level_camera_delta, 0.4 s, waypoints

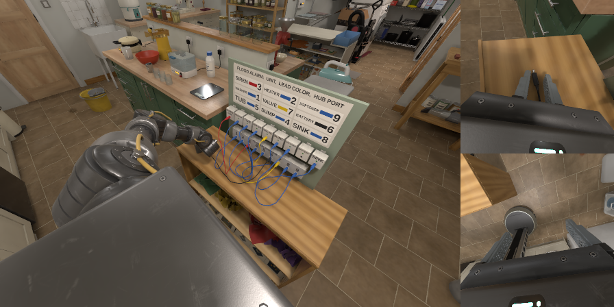R 510 302 -136, 0 100 0, 67 0 -74, 110. L -158 712 725, -29 64 71, 92 0 38, 27. Base. Head 48 47. Camera 745, 0 73 68, 100 0 0

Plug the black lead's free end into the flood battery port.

R500500500 L498517505 B500500500 E499500
